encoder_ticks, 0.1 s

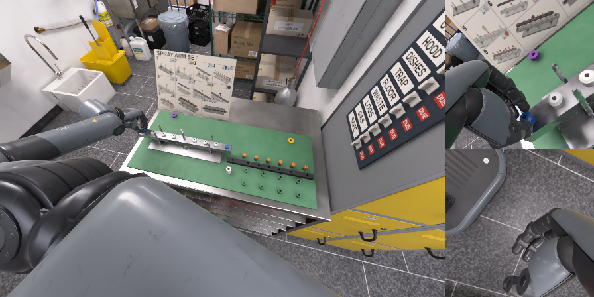R joints -37 12 -8 78 11 -55 -5, 13 -337 641, -78 0 -62, 62 1 -78, 32, tips 17 23 124, 26 71 125, 6 71 124, -15 71 121. L joints -54 67 21 112 53 -30 25, 335 597 984, 0 1 -100, -96 -29 0, 11, tips 17 -33 123, 25 -60 125, 6 -61 124, -13 -41 67. Torso joints 818. Base. Head 31 57. Camera 110 35 1559, 46 27 -84, 51 -86 0
1623,2187,1952,2932,2174,1424,1989,32,17,23,124,26,71,125,6,71,124,-15,71,121,1430,2811,2284,3320,2652,1705,2335,11,17,-33,123,25,-60,125,6,-61,124,-13,-41,67,818,0,0,2048,2395,2700

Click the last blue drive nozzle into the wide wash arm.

1623,2187,1952,2932,2174,1424,1989,31,17,23,124,26,71,124,6,70,125,-15,71,121,1430,2811,2284,3319,2652,1706,2335,6,16,-35,123,24,-57,125,6,-58,124,-13,-41,67,818,0,0,2048,2395,2700
